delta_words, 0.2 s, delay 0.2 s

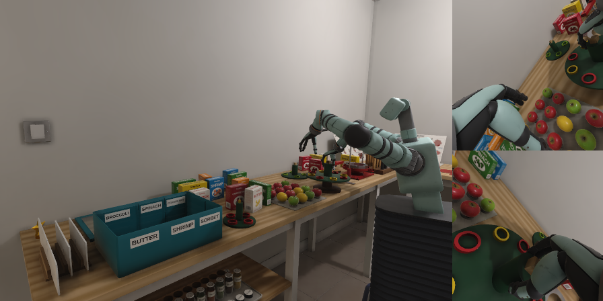R 625 328 1599, 1 100 2, -66 0 75, 42, tips 13 11 104, 17 65 105, 3 65 105. L 436 206 1387, 0 100 0, 43 0 -90, 81, tips 13 10 103, 18 -89 104, 3 -90 105. Base. Camera 479, 0 15 99, 100 -1 0

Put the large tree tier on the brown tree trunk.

R down 9 near 1 close 15t501516497i499490499m500495499 L right 0 B500500500
